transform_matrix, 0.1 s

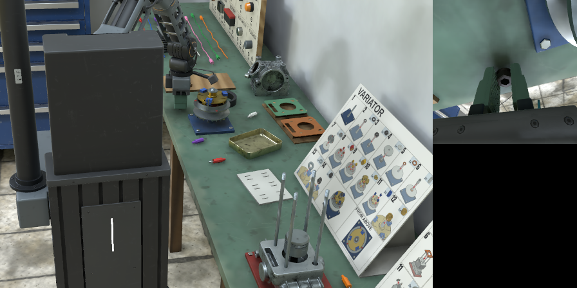R 425 -294 27, -1 0 -100, -98 20 1, 18. Base. Camera -1361 121 946, 83 -25 -50, -26 -96 6
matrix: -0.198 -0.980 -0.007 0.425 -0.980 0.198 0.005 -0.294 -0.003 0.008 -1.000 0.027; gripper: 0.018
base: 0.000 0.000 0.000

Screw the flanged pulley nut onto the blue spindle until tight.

matrix: -0.185 -0.983 -0.008 0.419 -0.983 0.185 0.005 -0.297 -0.003 0.008 -1.000 0.059; gripper: 0.000
